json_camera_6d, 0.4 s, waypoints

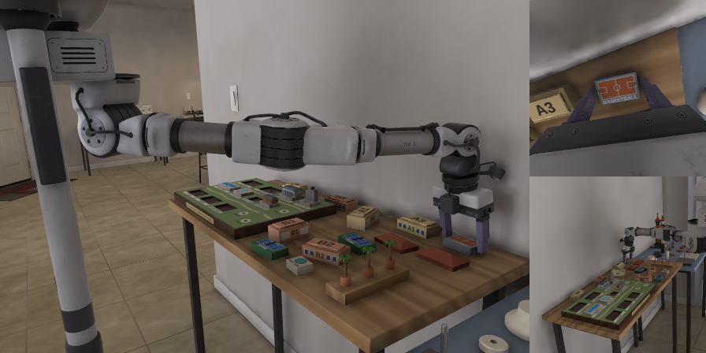R 433 136 844, 20 94 28, 41 18 -89, 77. Base. Camera 1178, -5 -98 -21
{"arm": {"position": [0.433, 0.136, 0.844], "rotation": [0.890, -0.293, 0.349, 0.409, 0.180, -0.894], "gripper": 0.077}, "base": [0.000, 0.000, 0.000]}

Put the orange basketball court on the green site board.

{"arm": {"position": [0.432, 0.134, 0.844], "rotation": [0.890, -0.294, 0.349, 0.410, 0.179, -0.894], "gripper": 0.058}, "base": [0.000, 0.000, 0.000]}
